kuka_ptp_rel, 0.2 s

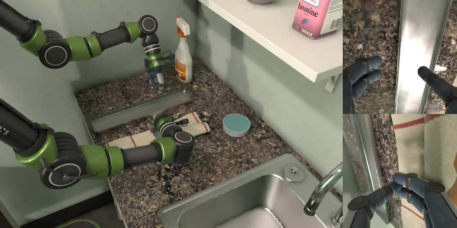R joints -2 15 59 86 -85 73, 539 5 41, 3 70 -71, -1 -71 -70, 0, tips 0 -4 144, 12 -2 143, -12 -1 145. L joints 5 27 66 40 -97 87, 626 194 78, 0 0 -100, -3 -100 0, 54, tips 0 36 145, 12 -35 147, -12 -35 146. Torso joints 803. Camera 262 -746 837, 30 67 -67, 90 -43 -3

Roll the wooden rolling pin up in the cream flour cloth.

R: PTP_REL {A1 -1.29, A2 0.90, A3 -1.98, A4 1.54, A5 0.85, A6 -1.06}
L: PTP_REL {A1 -0.04, A2 0.17, A3 -0.34, A4 -0.03, A5 0.12, A6 -0.05}
L: GRIP(54.1)
